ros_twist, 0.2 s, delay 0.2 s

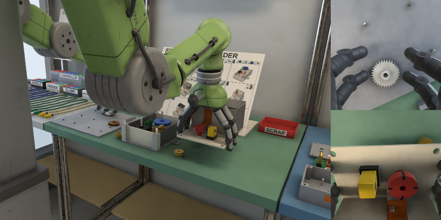R 359 -196 66, 7 0 -100, 1 100 0, 124, tips 18 -71 147, 18 69 147, -18 69 147, -18 -70 146. L 467 269 30, -25 13 -96, 47 88 0, 46, tips 18 31 146, 18 -31 147, -18 -31 147, -18 31 146. Base. Camera -265 -447 335, 82 50 -29, 53 -85 3

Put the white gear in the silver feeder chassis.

right_twist: {linear: {x: 0.000, y: 0.000, z: 0.000}, angular: {x: 0.00, y: 0.00, z: 0.00}}
right_gripper: {position: 0.109}
right_thumb: {thumb_x: 0.000, thumb_y: 0.000, thumb_z: 0.000}
right_index: {index_x: 0.000, index_y: 0.000, index_z: 0.000}
right_middle: {middle_x: 0.000, middle_y: 0.000, middle_z: 0.000}
right_ring: {ring_x: 0.000, ring_y: 0.000, ring_z: 0.000}
left_twist: {linear: {x: 0.000, y: 0.000, z: 0.000}, angular: {x: 0.00, y: 0.00, z: 0.00}}
left_gripper: {position: 0.020}
left_thumb: {thumb_x: 0.000, thumb_y: -0.027, thumb_z: 0.000}
left_index: {index_x: 0.000, index_y: 0.028, index_z: 0.000}
left_middle: {middle_x: 0.000, middle_y: 0.032, middle_z: 0.000}
left_ring: {ring_x: 0.000, ring_y: -0.032, ring_z: 0.000}
cmd_vel: {linear: {x: 0.000, y: 0.000}, angular: {z: 0.00}}
